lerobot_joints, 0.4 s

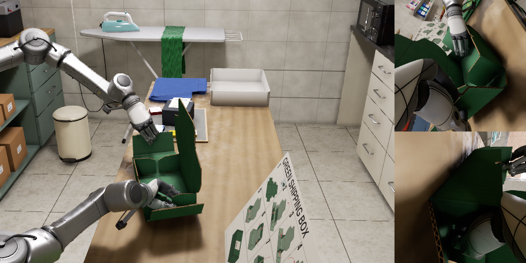R joints 58 45 -65 90 48 -24 -39, 816 -114 23, 80 0 -60, 0 100 0, 0, tips 17 44 134, 23 58 136, 6 55 134, -11 54 130. L joints 94 56 -120 77 8 25 58, 785 173 89, 44 -9 -89, -12 98 -15, 0, tips 17 -33 122, 21 -47 120, 7 -47 71, -11 -44 63. Torso joints 664. Base. Camera 627 -1157 792, 21 87 -44, 97 -23 1
{"right_j1.pos": 58.0, "right_j2.pos": 45.5, "right_j3.pos": -65.4, "right_j4.pos": 90.2, "right_j5.pos": 48.4, "right_j6.pos": -23.7, "right_j7.pos": -39.1, "right_grip.pos": 0, "right_thumb_x.pos": 17.5, "right_thumb_y.pos": 43.8, "right_thumb_z.pos": 133.5, "right_index_x.pos": 23.3, "right_index_y.pos": 57.7, "right_index_z.pos": 136.0, "right_middle_x.pos": 5.7, "right_middle_y.pos": 55.4, "right_middle_z.pos": 133.9, "right_ring_x.pos": -10.8, "right_ring_y.pos": 54.1, "right_ring_z.pos": 129.8, "left_j1.pos": 94.4, "left_j2.pos": 55.5, "left_j3.pos": -119.5, "left_j4.pos": 76.9, "left_j5.pos": 8.2, "left_j6.pos": 24.6, "left_j7.pos": 57.9, "left_grip.pos": 0, "left_thumb_x.pos": 16.8, "left_thumb_y.pos": -32.9, "left_thumb_z.pos": 121.8, "left_index_x.pos": 21.2, "left_index_y.pos": -47.0, "left_index_z.pos": 120.4, "left_middle_x.pos": 7.1, "left_middle_y.pos": -47.1, "left_middle_z.pos": 71.3, "left_ring_x.pos": -10.9, "left_ring_y.pos": -44.4, "left_ring_z.pos": 62.8, "t1.pos": 663.9, "forward.pos": 0.0, "left.pos": 0.0, "turn_left.pos": 0.0}

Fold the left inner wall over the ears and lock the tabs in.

{"right_j1.pos": 56.7, "right_j2.pos": 44.6, "right_j3.pos": -64.9, "right_j4.pos": 89.3, "right_j5.pos": 46.3, "right_j6.pos": -23.0, "right_j7.pos": -39.0, "right_grip.pos": 1, "right_thumb_x.pos": 21.4, "right_thumb_y.pos": 77.5, "right_thumb_z.pos": 116.6, "right_index_x.pos": 20.6, "right_index_y.pos": 35.7, "right_index_z.pos": 125.4, "right_middle_x.pos": 5.5, "right_middle_y.pos": 47.0, "right_middle_z.pos": 129.7, "right_ring_x.pos": -11.6, "right_ring_y.pos": 52.9, "right_ring_z.pos": 129.2, "left_j1.pos": 106.0, "left_j2.pos": 47.3, "left_j3.pos": -130.8, "left_j4.pos": 75.9, "left_j5.pos": 5.6, "left_j6.pos": 23.6, "left_j7.pos": 69.1, "left_grip.pos": 0, "left_thumb_x.pos": 18.8, "left_thumb_y.pos": -55.0, "left_thumb_z.pos": 113.2, "left_index_x.pos": 25.1, "left_index_y.pos": -29.5, "left_index_z.pos": 106.1, "left_middle_x.pos": 7.1, "left_middle_y.pos": -47.6, "left_middle_z.pos": 68.3, "left_ring_x.pos": -10.9, "left_ring_y.pos": -46.2, "left_ring_z.pos": 60.3, "t1.pos": 663.2, "forward.pos": 0.0, "left.pos": 0.1, "turn_left.pos": 0.0}
